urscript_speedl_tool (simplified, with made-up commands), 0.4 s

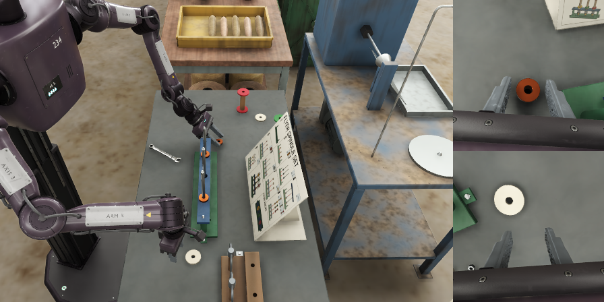R -137 1053 582, 0 100 0, -28 0 -96, 45. L -14 1095 1133, 69 71 -17, -24 0 -97, 48. Base. Camera 1124, 1 72 70, 100 -2 0

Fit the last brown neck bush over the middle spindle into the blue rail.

right: speedl(in_tool([0.000, 0.000, 0.000, 0.00, 0.00, 0.00]), a=5)
right: rq_move(151)
left: speedl(in_tool([0.000, 0.000, 0.000, 0.00, 0.00, 0.00]), a=5)
left: rq_move(232)
set_base([0.000, 0.000, 0.000])
